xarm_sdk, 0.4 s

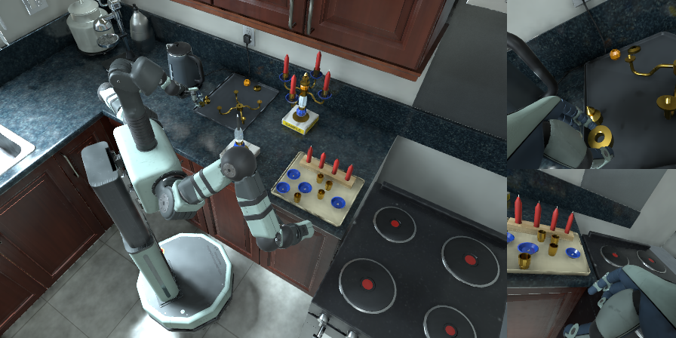R 405 -397 138, 7 41 -91, 99 -17 0, 32, tips 13 9 104, 12 70 105, 5 37 62, -9 34 55. L 382 457 51, 31 -26 -91, -64 -77 0, 16, tips 13 -19 105, 12 -59 105, 5 -37 54, -8 -36 49. Base. Camera 15 -857 1212, 27 56 -78, 89 -46 -1
right.set_servo_cartesian([405.3, -396.7, 137.7, -179.8, -24.3, 80.0])
right.set_gripper_position(337)
right.move_thumb(12.9, 8.7, 104.5)
right.move_index(12.5, 69.6, 105.3)
right.move_middle(5.1, 36.9, 62.0)
right.move_ring(-8.7, 33.7, 55.1)
left.set_servo_cartesian([381.6, 456.6, 51.3, 179.8, -23.8, -39.7])
left.set_gripper_position(172)
left.move_thumb(12.9, -19.1, 104.6)
left.move_index(12.3, -58.7, 105.3)
left.move_middle(5.2, -37.3, 54.4)
left.move_ring(-8.4, -35.5, 48.6)
base.move(0.0, 0.0, 0.0)

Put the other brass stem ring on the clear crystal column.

right.set_servo_cartesian([405.6, -396.8, 137.5, -179.7, -24.4, 80.0])
right.set_gripper_position(336)
right.move_index(12.5, 69.8, 105.3)
right.move_middle(5.1, 36.9, 62.1)
right.move_ring(-8.7, 33.7, 55.2)
left.set_servo_cartesian([394.9, 382.2, 105.1, 179.8, -23.7, -56.7])
left.set_gripper_position(9)
left.move_thumb(13.6, -24.5, 103.6)
left.move_index(12.8, -53.2, 104.2)
left.move_middle(5.2, -36.7, 55.7)
left.move_ring(-8.4, -35.1, 50.5)
base.move(0.0, -0.1, 0.0)
